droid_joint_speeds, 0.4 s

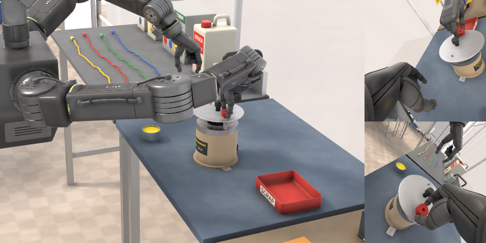R joints 101 40 -99 73 129 -69 -57, 583 -152 167, 1 0 -100, 10 99 0, 12, tips 16 24 104, 12 58 105, 5 38 53, -9 36 47, -18 35 42. L joints 127 34 -120 100 98 -47 35, 563 80 218, 0 0 -100, -87 49 0, 25, tips 12 -13 104, 13 -66 105, 5 -36 63, -8 -34 55, -18 -33 50. Torso joints 679. Base. Camera -124 -1529 836, 35 84 -41, 93 -37 2

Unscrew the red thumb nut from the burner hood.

[0.36, 0.23, -0.43, 0.65, -0.50, 0.76, 1.47, 0.78, -0.002, -0.019, 0.000, 0.000, 0.018, 0.001, 0.000, -0.001, 0.004, 0.000, -0.001, 0.004, 0.000, 0.000, 0.000, 0.01, 0.00, 0.00, 0.00, 0.00, 0.00, 0.00, 0.69, 0.000, 0.000, 0.000, 0.000, 0.000, 0.000, 0.000, 0.000, 0.000, 0.000, 0.000, 0.000, 0.000, 0.000, 0.000, -0.001, 0.000, 0.000, -0.002]
